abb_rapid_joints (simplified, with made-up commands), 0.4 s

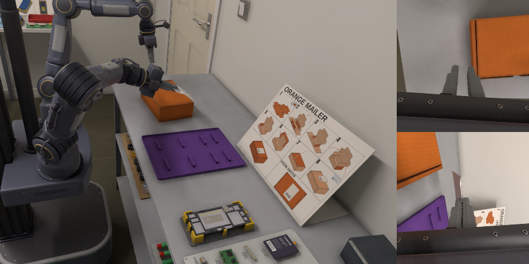R joints 40 18 86 123 -107 57 5, 492 -101 955, 93 3 -35, 35 1 94, 0. L joints -22 15 -7 76 -20 85 13, 479 200 954, 16 1 -99, -5 -100 -1, 15. Torso joints 284. Base. Camera 126 -1143 1479, 36 76 -54, 93 -36 12
T_ROB_R: MoveAbsJ [40.1,18.1,85.8,122.7,-107.2,56.9,4.5], v10, fine, tool0;
T_ROB_R: g_MoveTo 0.1;
T_ROB_L: MoveAbsJ [-22.5,15.2,-6.7,76.5,-20.4,84.9,12.5], v10, fine, tool0;
T_ROB_L: g_MoveTo 14.7;
Set_torso [284.5];
Set_base [0.0,0.0,0.0];

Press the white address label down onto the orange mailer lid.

T_ROB_R: MoveAbsJ [6.7,31.6,71.0,115.4,-108.6,74.1,6.2], v400, fine, tool0;
T_ROB_R: g_MoveTo 0.0;
T_ROB_L: MoveAbsJ [-20.3,22.5,-2.3,70.8,-19.0,86.4,-11.2], v150, fine, tool0;
Set_base [0.0,-0.1,0.0];
